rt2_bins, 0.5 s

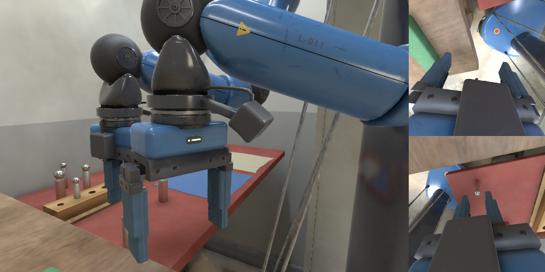R 377 132 912, 0 0 -100, 94 -35 0, 31. L 250 240 932, 0 0 -100, -71 -71 0, 94. Base. Camera 188 482 1082, 15 -97 -17, -99 -15 1

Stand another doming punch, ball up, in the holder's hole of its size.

0 128 128 119 128 128 128 170 128 128 128 128 128 128 0 128 128 128
